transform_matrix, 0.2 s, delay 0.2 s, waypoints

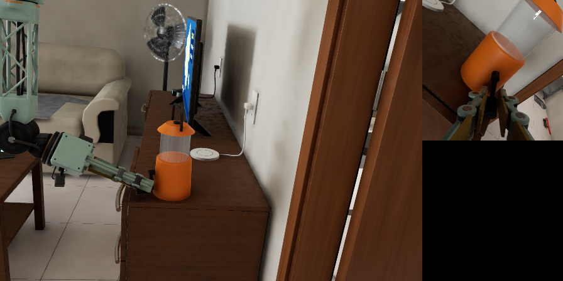R 523 625 41, 92 5 -38, 25 -82 51, 21. Camera 575 -318 505, 12 94 -32, 99 -10 10
matrix: 0.293 0.251 0.922 0.523 0.564 -0.825 0.046 0.625 0.772 0.507 -0.383 0.041; gripper: 0.021

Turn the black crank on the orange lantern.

matrix: 0.210 0.162 0.964 0.525 0.826 -0.556 -0.086 0.617 0.522 0.815 -0.251 0.051; gripper: 0.016
